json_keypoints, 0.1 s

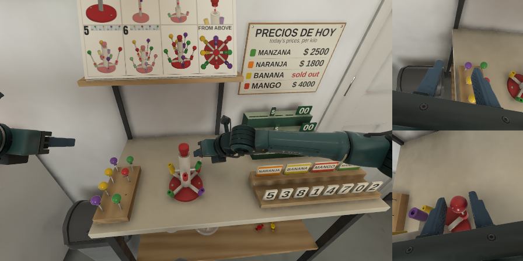R 547 -64 93, 55 42 -72, 29 -90 -31, 36. L 470 316 236, 75 -16 -64, -20 -98 1, 46. Base. Head -5 35. Camera 117 -7 501, 81 -7 -58, -8 -100 0
{"right": {"points": [480.9, -114.9, 179.4, 538.7, -38.4, 102.0, 555.0, -89.5, 84.3]}, "left": {"points": [380.2, 334.9, 313.4, 463.3, 283.1, 236.5, 476.8, 348.2, 236.0]}, "base": [0.0, 0.0, 0.000], "head": [-0.083, 0.614]}

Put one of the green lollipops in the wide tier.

{"right": {"points": [463.3, -120.4, 204.4, 520.2, -40.8, 128.1, 538.4, -98.2, 108.2]}, "left": {"points": [380.2, 334.7, 313.6, 463.2, 282.9, 236.6, 476.8, 347.9, 236.2]}, "base": [-0.1, -0.1, 0.000]}
